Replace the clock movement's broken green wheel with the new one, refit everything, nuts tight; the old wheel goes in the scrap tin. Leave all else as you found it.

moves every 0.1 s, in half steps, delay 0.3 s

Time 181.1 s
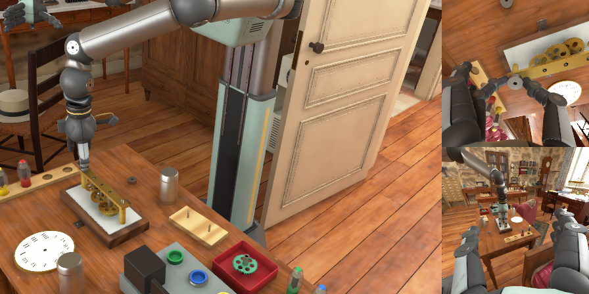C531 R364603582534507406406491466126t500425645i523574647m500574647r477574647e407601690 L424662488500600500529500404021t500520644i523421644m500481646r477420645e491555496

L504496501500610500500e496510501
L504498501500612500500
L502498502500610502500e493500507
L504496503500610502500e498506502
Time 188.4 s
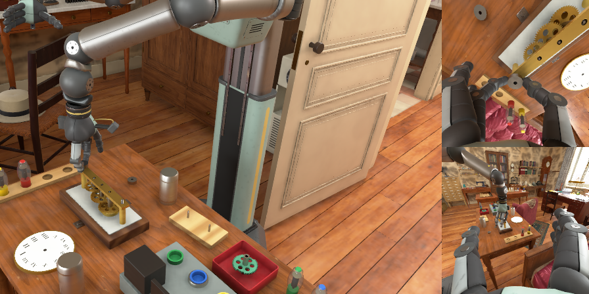C531 R364603582534507406406491466126t500425645i523574647m500574647r477574647e407602690 L424662488500600500484500401021t500520644i523422645m500482646r477421645e491555496

L504496501500610500500e493504505
L504498501500610502500e495500507
L504498501500610502500e498502502
L504498501500608502500e498506502
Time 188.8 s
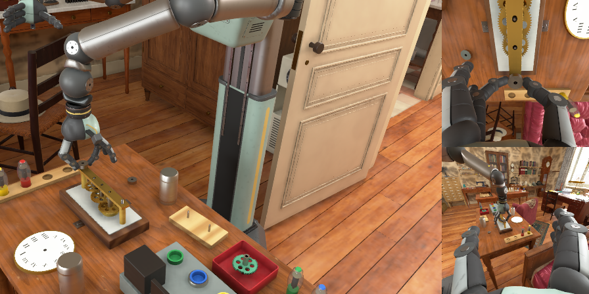C531 R364603582534507406406491466126t500425645i523574647m500574647r477574647e407602690 L424662488500600500417500444021t500520644i523422645m500482646r477423645e490555496

L504496501500610500500e496510501
L504498501500610500500e493506503
L504498501500610502500e495500505
L504496501500608502500e495496503
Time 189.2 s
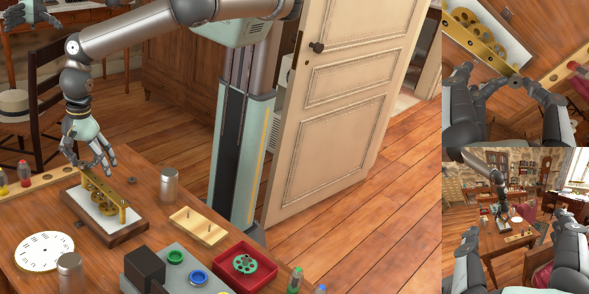C531 R364603582534507406406491466126t500425645i523574647m500574647r477574647e407602690 L424662488500600500402500522021t500520644i523422645m500481646r477423645e491555496

L504496499500610502500
L504498499500610500500
L504498501500602500500t500487495m500519492
L504496499502568500500t500496499m500507498
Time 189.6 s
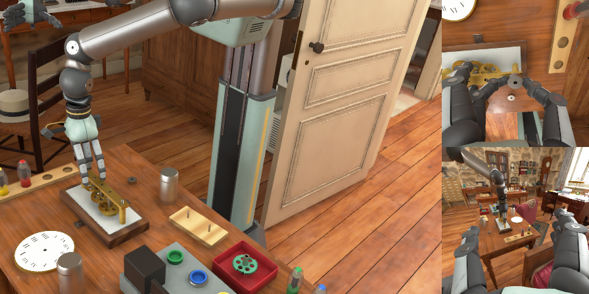C531 R364603582534507406406491466126t500425645i523574647m500574647r477574647e407602690 L424662488500600500450500586021t500520644i523422645m500481646r477423645e490554496

L504496499502532502500t500501500m500500501
L504498499500510502500m500499500
L504498501500504500500t500501500
Lm500499499
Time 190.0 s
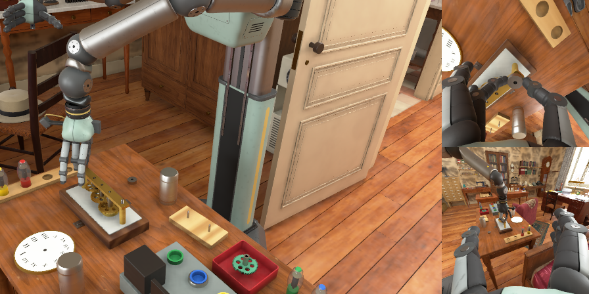C531 R364603582534507406406491466126t500425645i523574647m500574647r477574647e407602690 L423662487500600500508500600022t500521644i523422645m500481646r477423645e488550499

Lt500502500i500497499m500498500r500497499
Lm500498500
hold
L504498499500492500500i500492496r500491496
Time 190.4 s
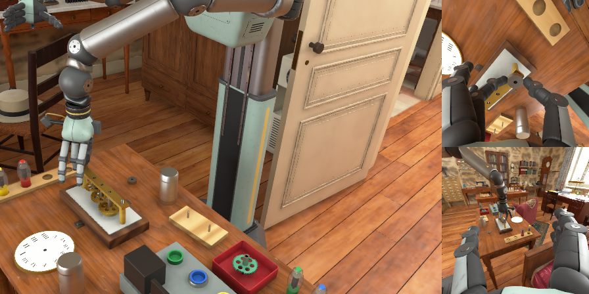C531 R364603582534507406406491466126t500425645i523574647m500574647r477574647e407602690 L424662487500600500511500599026t500523645i523422645m500479646r477423645e488550499

L504498501500454500500t500501500i500486492m500499500r500486492
L502498500500414500500t500501500i500486492m500499500r500486492
L502498500500394500500i500487491r500487491
L504498499500390500500t500501500i500491493r500489492
L504500501500390498500
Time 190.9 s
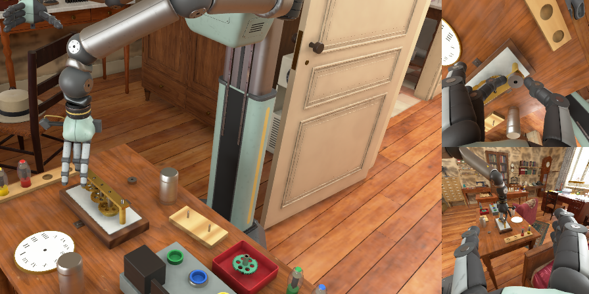C531 R364603582534507406406491466126t500425645i523574647m500574647r477574647e407602690 L424662488500600500488500599030t500524645i523411639m500477646r477411640e489551498

L502498500500388498500r500495496
L502498502500390498500i500496496
L504498501498390500500
L504498501498392500500i500496497
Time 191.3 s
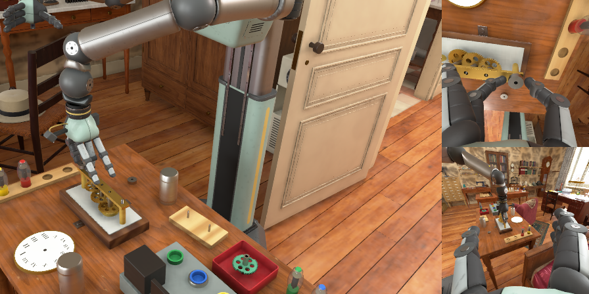C531 R364603582534507406406491466126t500425645i523574647m500574647r477574647e407602690 L424662487500600501419500559031t500525645i523401632m500477646r477399631e491557496

L504498501500388500500
L504500501500388500500e495516503
L504500501500392500500i500499499e493502505
L502498502500390500500
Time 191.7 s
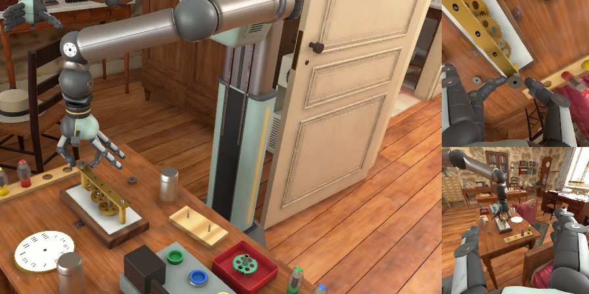C531 R364603582534507406406491466126t500425645i523574647m500574647r477574647e407602690 L424662488500600500402500480031t500525645i523399631m500477646r477398630e493563494

L504498503502388498500e493506507
L504498501502388500500e493496503
L502496500500392500500
L504498501500390500500e495506503
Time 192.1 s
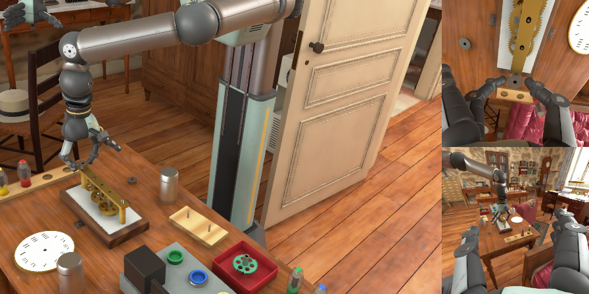C531 R364603582534507406406491466126t500425645i523574647m500574647r477574647e407601690 L424662488500600500448500415031t500525645i523397629m500477646r477398630e493565494

L506500501500388498500e493500507
L504496499500390500500e493498503
L502498502500392500500e497504506
L504500503502390500500e493502503
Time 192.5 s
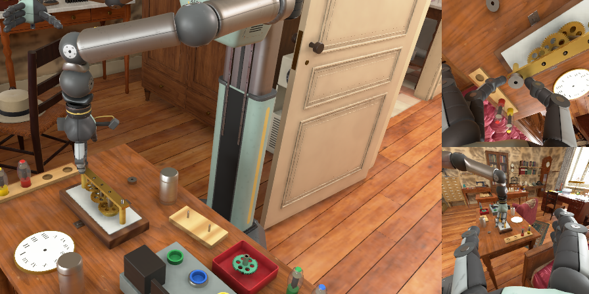C531 R364603582534507406406491466126t500425645i523574647m500574647r477574647e407602690 L424662488500600500528500404031t500525645i523398629m500477646r477398630e493565494

L504500503502390500500e495504503
L504496501500390500500e495502503
L506498501500390498500e493500507
L504498501500392500500e493504503
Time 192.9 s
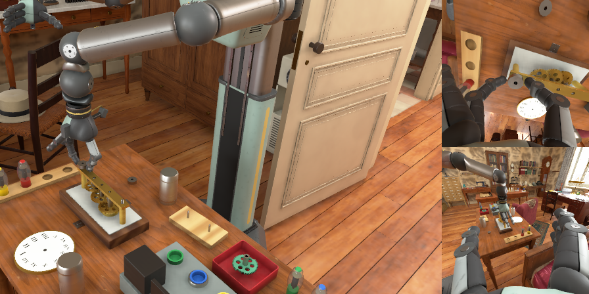C531 R364603582534507406406491466126t500425645i523574647m500574647r477574647e407602690 L424662488500600500589500455031t500525645i523398629m500477646r477398630e493565494

L502498500500392500500e495502505
L504500501500390500500
L502498500500394500500t500498500m500501500e495514505
L506500501500428500500t500495500m500504500
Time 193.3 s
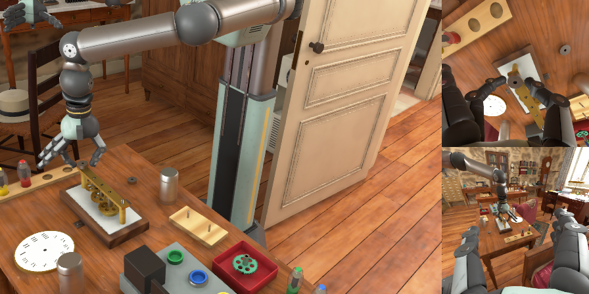C531 R364603582534507406406491466126t500425645i523574647m500574647r477574647e407602690 L424662488500600500590500544031t500525645i523398629m500477646r477398630e493565494

L504498501500466500500
Lt500495500m500504500
L504498501500502500500t500498499m500504499
L504498501500510500500t500493497i500504503m500513495r500502502
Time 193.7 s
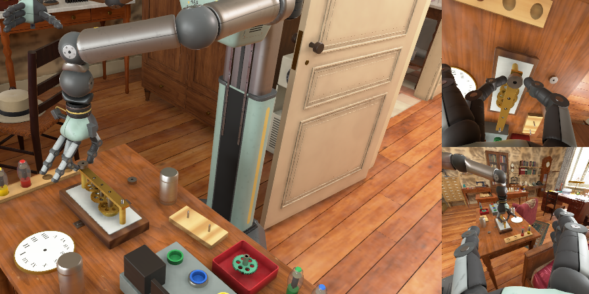C531 R364603582534507406406491466126t500425645i523574647m500574647r477574647e407601690 L424662488500600500554500584026t500522645i523398629m500478647r477398630e494567494

L504498501500520500500t500487494i500506505m500523490r500505504
L504498501500554502500t500484494i500506505m500526489r500508507
L504496503500590502500t500484494i500506505m500526489
L504496501500606500500i500506505r500506505
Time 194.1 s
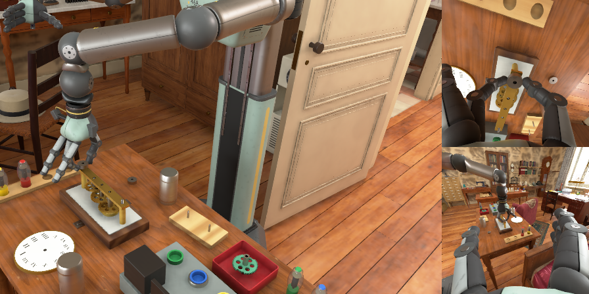C531 R364603582534507406406491466126t500425645i523574647m500574647r477574647e407602690 L424662488501600500560500580022t500520644i523401632m500480646r477399631e493567494

L504496503500610500500i500507505r500507505e486474510
L504496503500610500500i500507504
L504496501502610500500
L504496503502608502500i500506504e490472511
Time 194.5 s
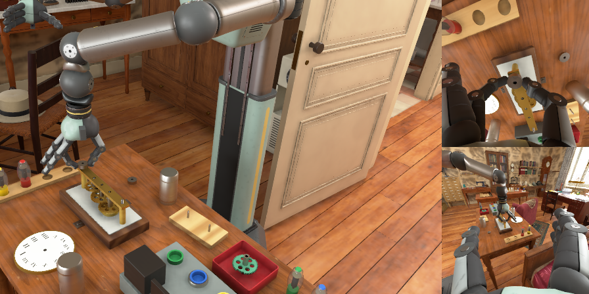C531 R364603582534507406406491466126t500425645i523574647m500574647r477574647e407602690 L424662488500600500595500531021t500519644i523406636m500481646r477406637e493564494

L504498503500608502500i500507504
L504496503500612502500
L504496503500610500500i500503502e491496507
L504498503500610500500i500503501e493508505
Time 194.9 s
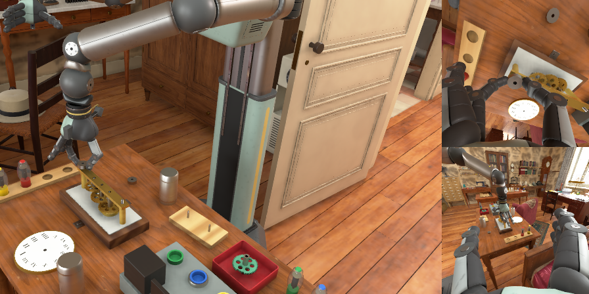C531 R364603582534507406406491466126t500425645i523574647m500574647r477574647e407601690 L424662488500600500582500442021t500520644i523415642m500481646r477414642e491556496

L504498503500608502500e498506502
L504496501500608502500i500501500e495500505
L504496501500612502500i500502501e495504507
L504498501500608500500e493506503
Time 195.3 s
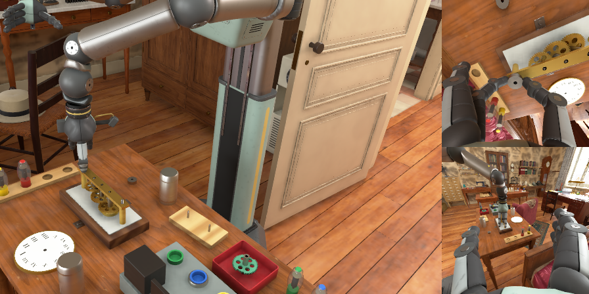C531 R364603582534507406406491466126t500425645i523574647m500574647r477574647e407602690 L424662488500600500524500403021t500520644i523419644m500482646r477414642e491555496

L504498501500608502500e498506502
L504498501500608502500e495502507
L504496501500608502500e495504507
L504496501500610500500e493506505
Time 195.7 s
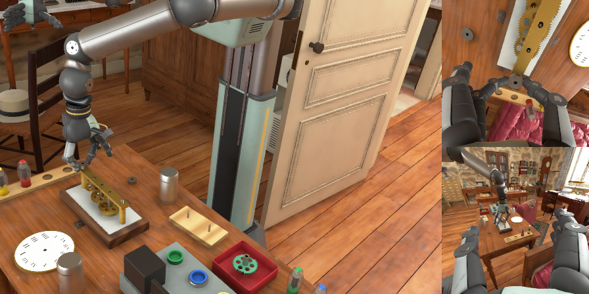C531 R364603582534507406406491466126t500425645i523574647m500574647r477574647e407602690 L424662488500600500445500416021t500520644i523421645m500482646r477414642e491555496

L504498501500612500500e493506503
L504496501500608502500e498504502
L504496501500608502500e498502502
L504496501500610502500e495504507
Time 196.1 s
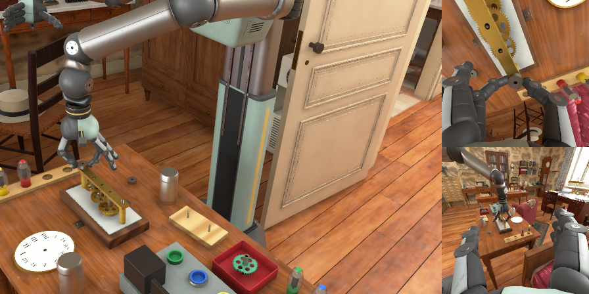C531 R364603582534507406406491466126t500425645i523574647m500574647r477574647e407602690 L424662487500600500401500483021t500520644i523422645m500482646r477414642e490555496

L502496500500608502500e493500507
L502498500500610502500e493498505
L504498501500610502500
L504496501500610500500
